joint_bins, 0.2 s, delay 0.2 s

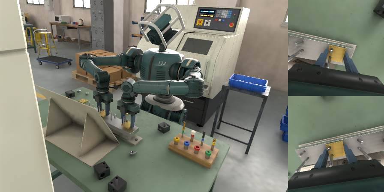R joints 92 34 -92 104 -89 88 -110, 440 -111 82, -1 0 -100, 1 100 0, 49. L joints 98 26 -100 100 -84 82 -107, 441 68 80, 0 0 -100, 1 100 0, 49. Torso joints 368. Base. Camera 1121 612 631, -76 -51 -41, -57 82 6

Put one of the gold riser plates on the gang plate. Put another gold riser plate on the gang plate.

128 128 128 128 127 128 129 154 128 128 128 128 128 128 128 154 128 128 128 128
